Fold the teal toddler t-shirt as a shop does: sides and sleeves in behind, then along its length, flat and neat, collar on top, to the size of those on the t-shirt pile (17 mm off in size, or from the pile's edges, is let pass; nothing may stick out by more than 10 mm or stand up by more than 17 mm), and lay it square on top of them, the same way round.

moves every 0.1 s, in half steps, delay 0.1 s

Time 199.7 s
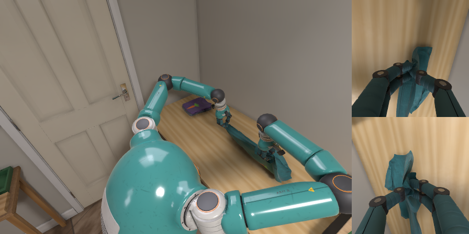C536 R587672395525596515412529462000t500493645i512505645m488506646e587616313 L553680466525596516581471551000t500507645i512496646m488496646e471613488

R537436523505490485500 L528442517508498488500
R537436521506490487500 L525444515508500488500
R537434521508492486500 L525444515506500491500
R537436521508496486500 L528444517506500491500
R535438522506498487500 L528444517506500491500
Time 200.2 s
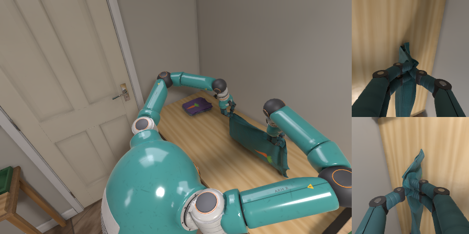C536 R597653401536590523420543457000t500493645i512505645m488506646e585610314 L561664471534592522577460549000t500507645i512496646m488496646e471608487

R535436522506498487500 L526446517506500491500
R534438520506498487500 L525446515506500491500
R532440520506498489500e491476514 L525448515506500491500e504478489
R532440520506498489500 L525450515506500491500e502478489
R532442520504498489500 L525450513504500491500e506486491
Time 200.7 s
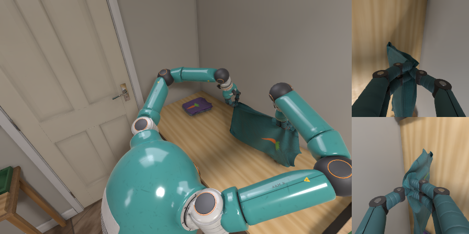C536 R608634408546584529427554458000t500493645i512505645m488506646e582604319 L569647476543586527573449546000t500507645i512496646m488496646e473603484

R532446520504498489500 L523452514504500491500
R530448519506498489500 L523454516506500491500
R528448517506498491500 L523456514506500491500
R527454515504498491500 L521460512505500493500
R527456515504500491500 L519462513503500493500
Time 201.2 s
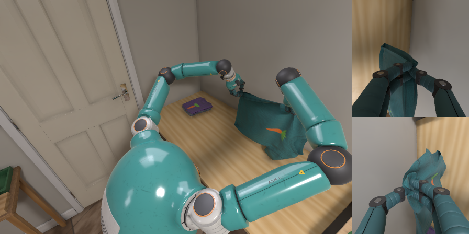C536 R615621412552579533433562459000t500493645i512505645m488506646e581601323 L575636480549582531569442544000t500507645i512496646m488496646e475601482

R523458516504500491500 L519464513505500493500
R521462514502498491500 L518468511505500493500
R520466510503498493500 L516470509503500495500
R518470511503500493500 L514474508503500495500
R516474509503500493500 L511478506503500495500
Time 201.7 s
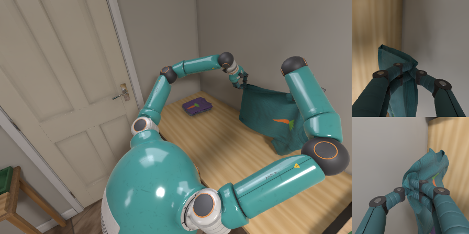C536 R622611416557574536437567461000t500493645i512505645m488506646e579598327 L580627483553578533566437542000t500507644i512496646m488496646e477599480

R512478508503500495500 L509482506
R507486505 L505490505
L502496502
L500500500
hold
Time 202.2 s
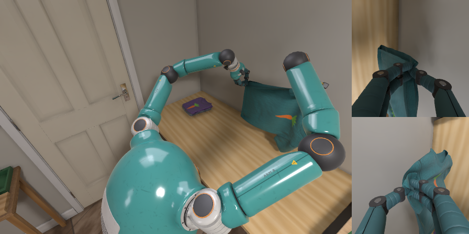C536 R624607418559572537439570462000t500493645i512505645m488506646e578597330 L582624484554577534565436541000t500507644i512496646m488496646e479598479

hold
hold
hold
hold
hold
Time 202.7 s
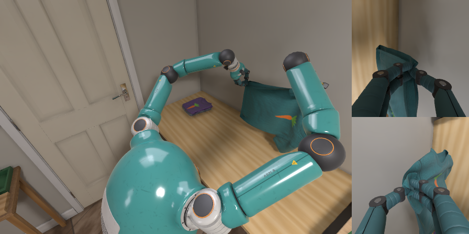C536 R624607417559572537439570462000t500493645i512505645m488506646e578597330 L582624484554577534565436541000t500507644i512496646m488496646e479598479

hold
hold
hold
hold
hold
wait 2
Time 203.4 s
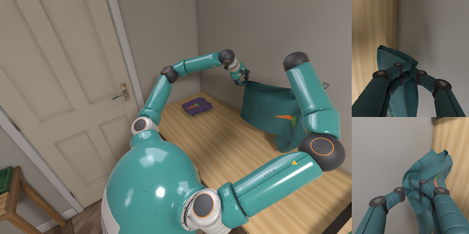C536 R624607417559572537439570462000t500493645i512505645m488506646e578597330 L582624484554577534565436541000t500507644i512496646m488496646e479598479

hold
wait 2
R507506505 L507506503
R512514508498498502500e500500508 L512512508
R516520509 L514518509498500502500
R514518509498500502500 L514518509
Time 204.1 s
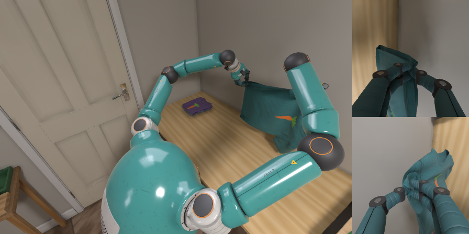C536 R625609418558573537439569461000t500493645i512505645m488506646e578597330 L583625485554577534565436541000t500507644i512496646m488496646e480599479

R511524506 L511522506498500502500
R505524503498500502500 L507522505498500502500
R498524498497500505500 L500524500499500504500
R491524494497500507500 L495524497497500505500
R484528489497500507500 L488526492
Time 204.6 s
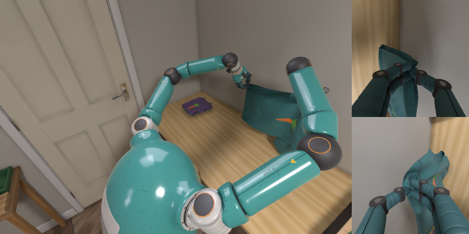C536 R627615419555575535436566459000t500493645i512505645m488506646e579600332 L585632486551579533567439542000t500507644i512496646m488496646e482601479

R479530486495500507500 L482528489498500502500
R470530483495500507500 L475528487497500505500
R468530480495500507500 L472530483497500505500
R470532479495500507500 L470532481497500505500
R470534481495500507500 L470532481497500505500
